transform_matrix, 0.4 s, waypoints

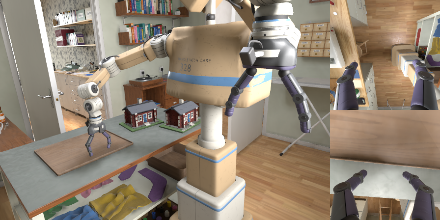R 353 -430 57, 0 0 -100, -100 -5 0, 85, tips 0 -51 146, 0 50 147. L 409 390 418, 0 0 -100, 0 -100 0, 126, tips 0 75 146, 0 -74 147. Base. Camera 840 558 575, -67 -68 -30, -70 71 -5
right matrix: 0.054 -0.999 0.000 0.353 -0.999 -0.054 0.001 -0.430 -0.001 -0.001 -1.000 0.057; gripper: 0.085; thumb: 0.000 -0.051 0.146; index: 0.000 0.050 0.147
left matrix: 1.000 0.000 -0.003 0.409 0.000 -1.000 0.002 0.390 -0.003 -0.002 -1.000 0.418; gripper: 0.126; thumb: 0.000 0.075 0.146; index: 0.000 -0.074 0.147
base: 0.000 0.000 0.000

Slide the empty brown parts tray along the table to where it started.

right matrix: 0.573 -0.820 0.002 0.352 -0.820 -0.573 0.003 -0.429 -0.001 -0.003 -1.000 0.116; gripper: 0.084; index: 0.000 0.049 0.147
left matrix: 1.000 0.000 -0.003 0.408 0.000 -1.000 0.002 0.390 -0.003 -0.002 -1.000 0.418
